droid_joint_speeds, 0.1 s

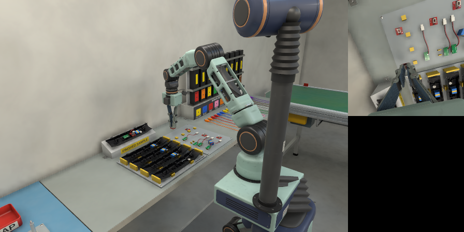R joints 10 38 -9 80 7 62 71, 585 -156 880, 1 0 -100, -100 1 -1, 8. Torso joints 255. Base. Camera -306 800 1448, 63 -68 -37, -74 -67 -3

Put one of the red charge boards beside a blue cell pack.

[-0.36, -0.20, 0.01, 0.26, -0.03, -0.06, 0.35, 1.00, 0.000, 0.000, 0.000, 0.00]
